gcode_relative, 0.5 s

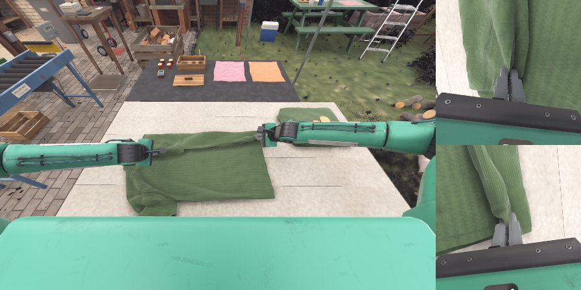R 609 -203 29, 50 38 -78, 84 2 55, 3. L 514 307 32, 56 0 -83, -83 7 -56, 4. Base. Head 0 54. Camera 128 0 627, 58 0 -81, 0 -100 0

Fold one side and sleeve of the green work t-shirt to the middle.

T1 G91 G1 X0.7 Y-1.9 Z-1.2 A0.0 B0.0 C0.0 S0.0
T2 G91 G1 X0.9 Y1.1 Z0.0 A0.0 B0.0 C0.0 S0.0
